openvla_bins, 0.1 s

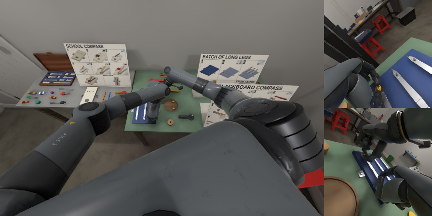R -21 -59 802, -13 54 83, -84 38 -38, 0, tips 35 77 94, 30 110 120, 6 40 65, -13 38 59. L -65 66 731, 0 48 88, 11 -87 48, 2, tips 17 -32 107, 25 -57 109, 6 -45 64, -14 -43 57. Base. Head -24 61. Camera 697, 0 -48 -88

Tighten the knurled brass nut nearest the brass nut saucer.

128 128 128 128 128 128 0 128 128 128 128 128 128 128 128 128 128 128 128 128 128 127 128 140 150 0 128 128 128 128 128 128 128 128 128 128 128 128 128 128 128 128 128
